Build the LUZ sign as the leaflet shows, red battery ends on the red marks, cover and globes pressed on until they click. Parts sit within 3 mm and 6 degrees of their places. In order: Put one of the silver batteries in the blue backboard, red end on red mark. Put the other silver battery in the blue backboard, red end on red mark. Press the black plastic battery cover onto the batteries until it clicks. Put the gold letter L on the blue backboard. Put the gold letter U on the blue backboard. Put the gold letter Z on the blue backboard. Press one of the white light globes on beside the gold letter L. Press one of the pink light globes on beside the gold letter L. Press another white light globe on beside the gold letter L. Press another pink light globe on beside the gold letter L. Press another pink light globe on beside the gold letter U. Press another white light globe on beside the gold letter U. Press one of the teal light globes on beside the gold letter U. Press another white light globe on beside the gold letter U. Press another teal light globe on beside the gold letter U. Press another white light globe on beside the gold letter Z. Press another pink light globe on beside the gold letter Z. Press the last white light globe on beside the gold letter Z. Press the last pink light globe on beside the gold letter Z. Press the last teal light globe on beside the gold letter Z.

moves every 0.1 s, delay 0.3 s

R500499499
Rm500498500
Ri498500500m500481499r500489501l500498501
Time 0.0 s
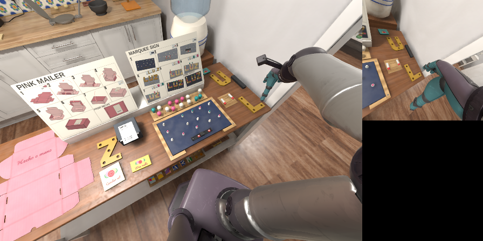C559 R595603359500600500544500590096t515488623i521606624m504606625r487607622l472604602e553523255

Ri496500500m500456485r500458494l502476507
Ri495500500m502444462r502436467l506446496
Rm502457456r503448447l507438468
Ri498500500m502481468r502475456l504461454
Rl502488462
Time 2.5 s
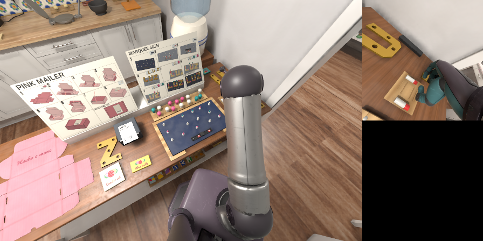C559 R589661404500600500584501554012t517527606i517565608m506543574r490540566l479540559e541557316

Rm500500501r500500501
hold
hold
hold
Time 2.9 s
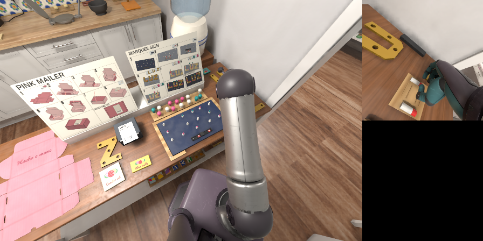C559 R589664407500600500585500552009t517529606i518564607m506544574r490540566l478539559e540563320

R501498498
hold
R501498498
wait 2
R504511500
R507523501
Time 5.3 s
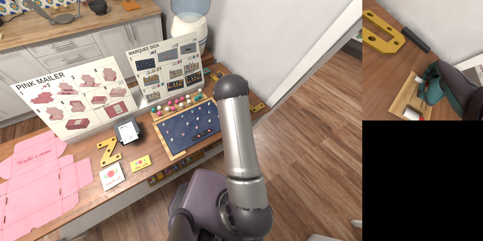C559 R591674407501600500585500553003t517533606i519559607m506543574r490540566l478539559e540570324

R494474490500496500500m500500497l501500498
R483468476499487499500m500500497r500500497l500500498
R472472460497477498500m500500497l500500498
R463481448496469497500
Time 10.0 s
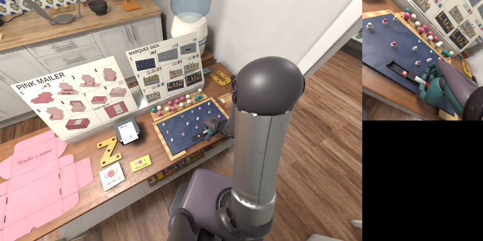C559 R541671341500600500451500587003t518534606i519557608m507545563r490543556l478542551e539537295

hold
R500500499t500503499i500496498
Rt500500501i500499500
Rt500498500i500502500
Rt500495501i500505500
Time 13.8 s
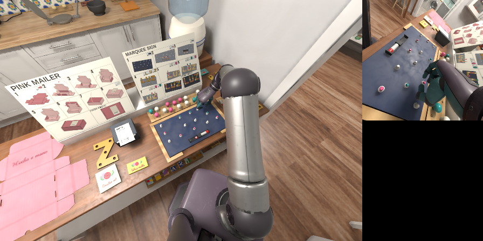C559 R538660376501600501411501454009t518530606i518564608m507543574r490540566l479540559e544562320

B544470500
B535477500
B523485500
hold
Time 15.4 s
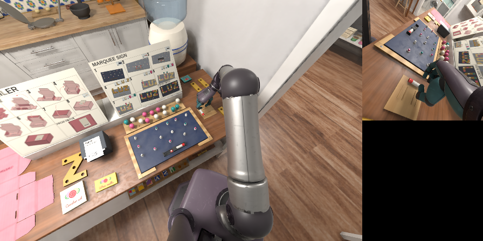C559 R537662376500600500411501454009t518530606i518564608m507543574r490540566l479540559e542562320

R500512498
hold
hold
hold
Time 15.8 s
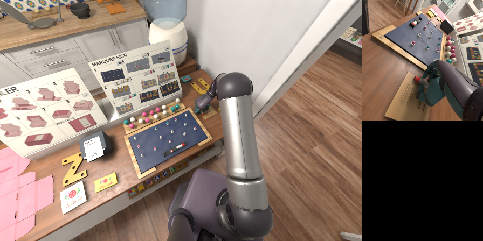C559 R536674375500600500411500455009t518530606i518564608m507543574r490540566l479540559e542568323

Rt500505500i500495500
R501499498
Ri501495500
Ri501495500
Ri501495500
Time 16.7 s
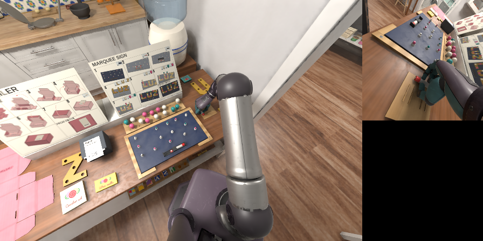C559 R536674375500600500411500455002t518534607i519558609m507543574r490540566l479540559e542569323

R500497498t501508496i502492496m500500497r500500497
R498486495500499500500i501492497m500500497r500500497l501501498
R493474489500496500500m500500497l500500498
R482469474498486499500m500500497r500500497l500500498
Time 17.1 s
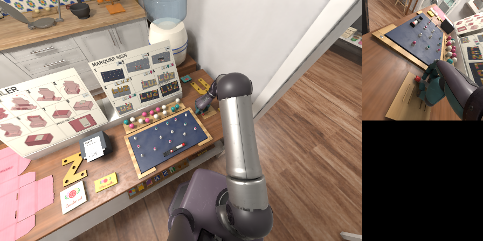C559 R536674375500600500411501455002t518534606i519558607m507544571r490540563l479540557e542569323

R470472459497475499500
R462482449496467498500m500500497r500501497l500501498
R460489446496463497500
R461494447497462496500e467485479
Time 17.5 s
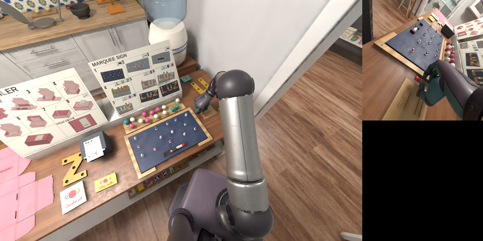C559 R533667370501600499415500448002t518534606i518558608m507544567r490540560l479540554e540564320

R462497448497462495500m500501498r500501499l500501498e460488476
R463498449497462495500e450492471
R463498449497462495500e438497464
R463498449498462495500r499501499e433500456
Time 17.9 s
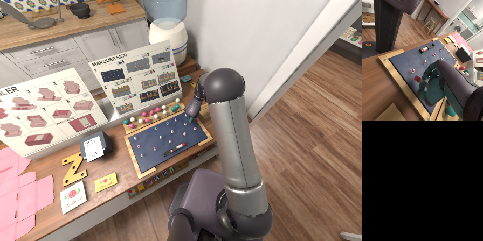C559 R521663354505600497442501418002t518534606i518558608m507544565r490541557l479541552e529557313

R463497449499462495500e432502448
R463497448499462495500e435504440
R462497447500462495500e444503437
R460498444500462495500e458499437
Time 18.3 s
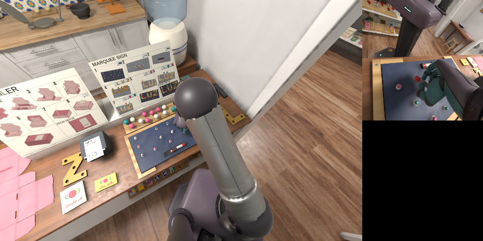C559 R509663338512599498482501402003t518534606i518558608m507545563r490542556l478542551e512555302

R460499444501464495500
R465504450501470496500
R472508460501477497500
R483508474501486498500
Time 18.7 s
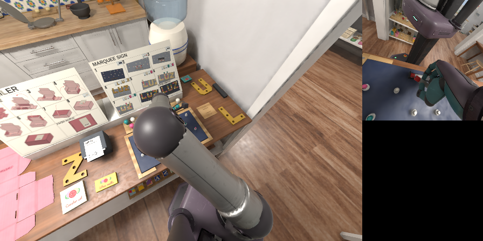C559 R496662321516599504524500403003t518534606i518558608m507545563r490542556l478542551e494555283

R492505487
hold
hold
hold
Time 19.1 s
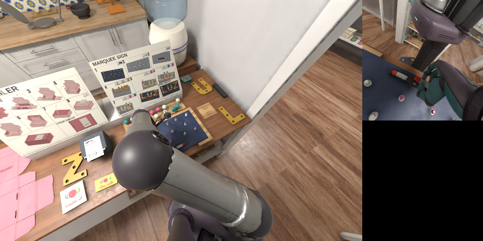C559 R488664309518598510548500412003t518534606i518558608m507545563r490542556l478542551e488554269

R500500500502500495500
R499501500505500490500
R498504499505499490500
R499508499
R501509499
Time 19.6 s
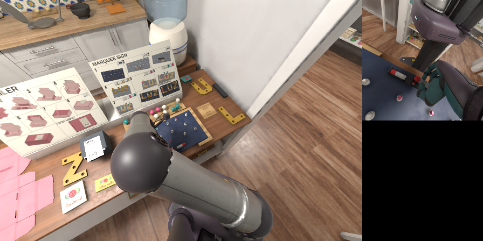C559 R487665308519598511549500413003t518534606i518558608m507545563r490542556l478542551e487554268

R501508500501500499500
R499506499
R498504498
R498504498
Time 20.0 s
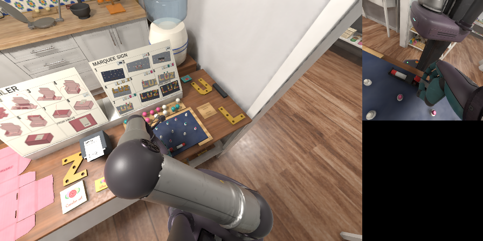C559 R487667309528595515550499413003t518534606i518558608m507545563r490542556l478542551e484558267

R500503499499500501500
R500504499497500506500
R501504500494500512500
R502505500492500515500
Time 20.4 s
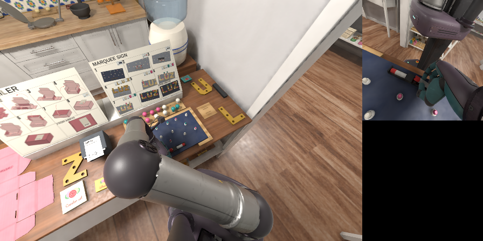C559 R487668308528595516549500413002t518534606i518558608m507545563r490542556l478542551e483559267

R503505500492500515500
R503504500494500510500
R502502500t499507497r500501499
R501500500499500502500
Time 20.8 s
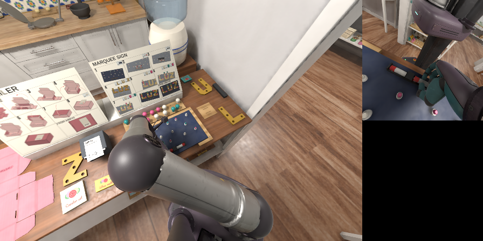C559 R486670308519598511549500413002t519534606i518558608m507545563r490542556l478542551e485557270

hold
hold
R501501500t499506498i501494497
Rt500502499i500498499
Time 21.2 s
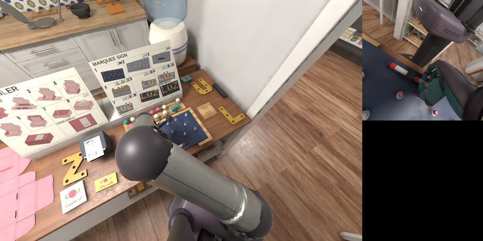C559 R486671308510599505549499413002t518534606i518558608m507545563r490543556l478542551e487556273

R501502500t500499500i500501500
Rt500496501i499503500
Rt500494501i499505500
Rt500495502
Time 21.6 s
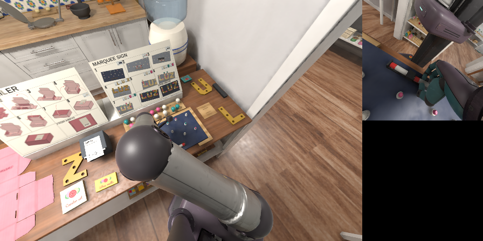C559 R486671308510599505549500413002t518534606i518558608m507545563r490543556l478542551e488556273

Rt500496501
R501499500t500496501i499503501
R503489502
R505477505t500496501
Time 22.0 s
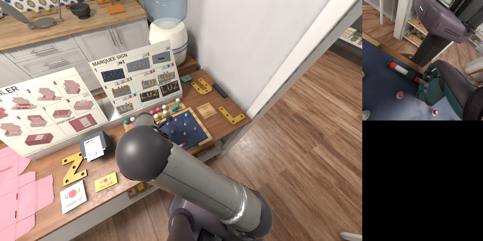C559 R486671308510599505549500413007t518531606i518562607m507545563r490543556l478542551e487556273

R513468515t500501500i500501500m500499503r500499502l500499501
R519468522m500500506r500497503l501498505
R517478521m500498507r500498506l500499504
R511488513t499501500m500500506r500499504l501498504
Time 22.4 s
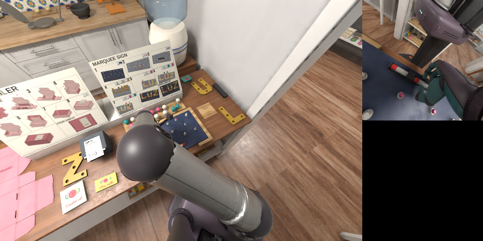C559 R487667309510599506549500413013t518527607i518564608m507545563r490543556l478542551e489554272

Rm499500505l500499504
Rr500500502l501499504
Rm500500503r500500502
Rr500500502
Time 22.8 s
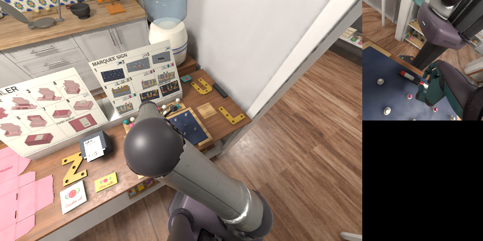C559 R492660315510599505549500413010t518529606i518564608m507543571r490541561l478539555e493551274

Rt500500501i500501502
Rt501493509i499509511m499501510
Rt502482516i500525517m498514534r500500501
Rt500469516i502535513m499537547r500500502l500500501
Rt498468509i506529505m501558539
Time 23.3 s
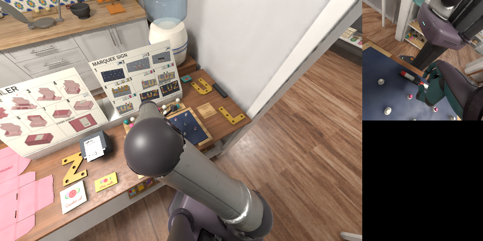C559 R492660315510599505549500413010t517529607i518566609m507543575r490541564l479539559e493551274

Rt497476501i506513500m501544518r500500502
Ri505506499m501527502
Rt498495498m500512499
hold
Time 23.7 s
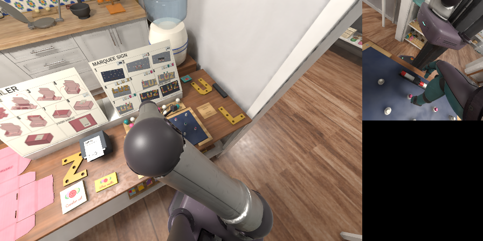C559 R492660315510599505549500413084t517496625i521602625m505587625r490541565l479539560e493551274

hold
hold
hold
hold
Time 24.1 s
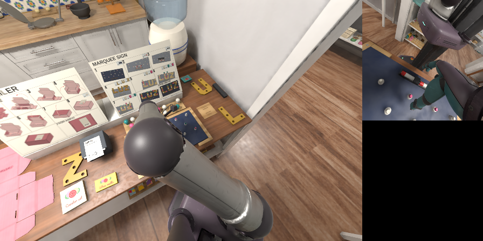C559 R492660315510599505549500413096t515488623i524606624m506606625r490541566l479539560e493551274

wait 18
R501485500500504500500t500512502i500492501m500494500
R503471502500507500500
R506466506500513500500i500493500m500494500
R509471510499516500500t500506500i500495500m500494500
R510477513499519500500t500505500i500494500m500494500
R511481515499520500500t500505500i500494500m500494500
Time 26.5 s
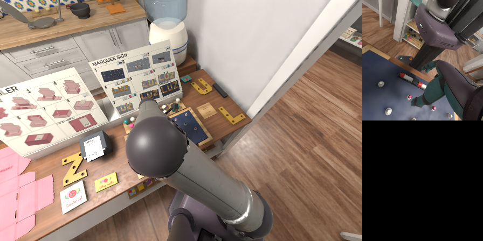C559 R492655316510599505545500411087t515498624i524598625m506601625r490541566l479539560e494549273

R513485516500520500500t500506500i500494500m501494500
R514490517500520500500t500505500i500494500m501495500
R515493518500520500500t500505500i500494500m500495500
R515495518500520500500t500504500i500494500m500495500
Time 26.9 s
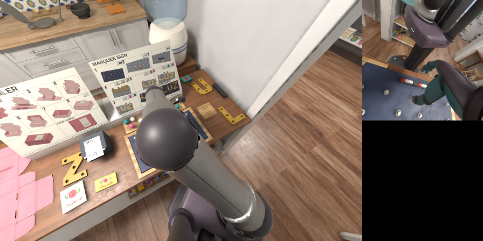C559 R495648320511599502526499403074t515504624i524591625m506594625r490541566l479539560e498546276

R515496518501520500500t500504500i500494500m500495500
R515497518501520500500t500504500i500494500m500495500
R515498518501520500500t500504500i500495500m500495500
R515498517501520501500t500504500i500495500m500495500
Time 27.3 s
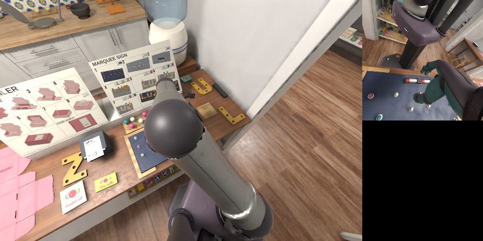C559 R500645326511599499503499400061t515509624i524584625m506587625r490541566l479539560e501547281

R514498517502520501500t500504500i500495500m500495500
R514498516502520501500t500499500i500495500m500495500
R514498517502520501500i500495500m500495500
R514499516502520501500i500496500m500495500
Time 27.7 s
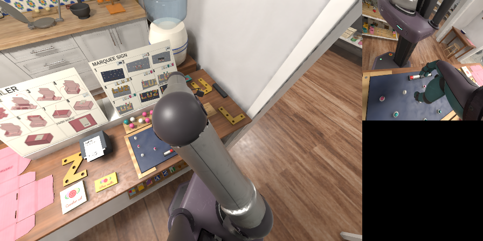C559 R504645332511599498481500402051t515514624i524578625m506581625r490541566l479539560e503548286

R514498516502520501500i500496500m500496500
R514498516503520501500i500496500m500496500
R513498515503519502500i500496500m500496500
R513498515503519502500i500496500m500496500
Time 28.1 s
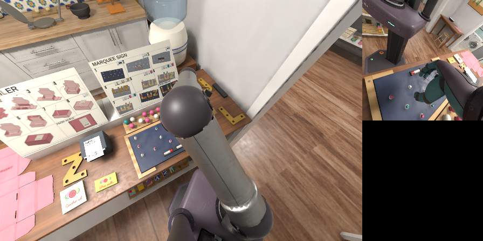C559 R508644338509600497459501409046t515513624i524572625m506575625r490541566l479539560e506548290

R513498515503519502500i500496500m500496500
R513498515503520502500i500496500m500496500
R513498515503520502500i500496500m500496500
R513498514503520502500i500496500m500496500
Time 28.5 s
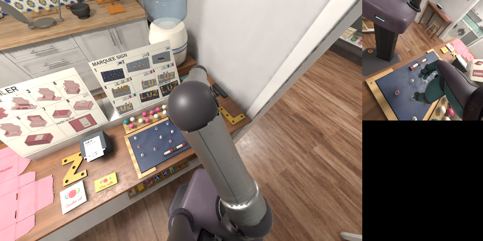C559 R512644343507600498440503420041t515513624i524567625m506571625r490541566l479539560e509548293

R513498514503520503500i500496500m500496500
R513498514503520503500i500495500m500496500e506499505
R513497514504520503500i500495500m500496500
R513498514504520503500i500495500m500496500
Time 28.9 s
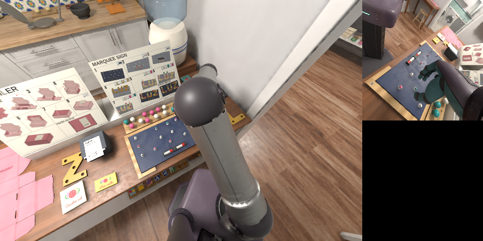C559 R516644348505600500424504436036t515513624i524562625m506566625r490541566l479539560e512548295

R513498514504519503500i500495500m500496500
R513498514503519503500i500495500m500496500
R513498514503519503500i500495500m500495500
R513498514503519503500m500495500
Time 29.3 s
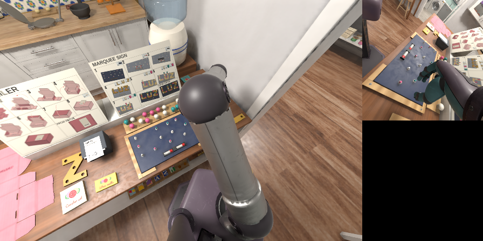C559 R520644353502600503411503455031t515513624i524556625m506561625r490541566l479539560e515548297

R513498513504520504500m500495500
R513499513504520504500m500495500
R512499513504520504500t500508500i499498500m500499500
R512499513503519504500t501513499i499496499m500498499r500500499l500500499
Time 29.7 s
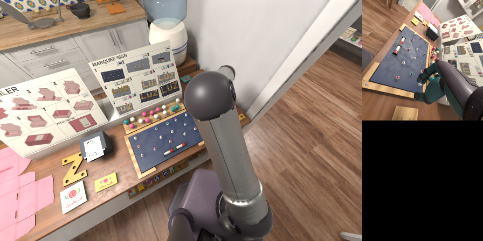C559 R524643359500600506403501475026t515513624i524551626m506555625r490541566l479539560e517547298

R512498514503519504500t500511500i500499500m500498500r500499500l501500500
R512498513503519504500t500509500i500501500
R513499513504520504500t500506500
R513499513504520504500t500507500i500501500
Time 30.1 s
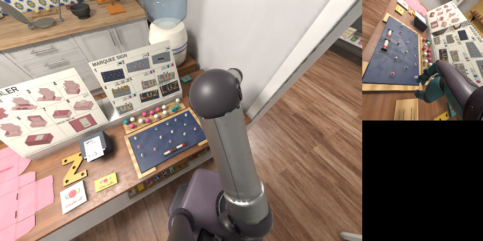C559 R528643364497599510400497497014t515521624i523549625m506552625r490540566l478539559e520546298

R513499513503519504500t500507500r500501500
R512499513503519504500t500506500
R512499514503519505500t500506500
R512500513503520505500t500506500e500501501
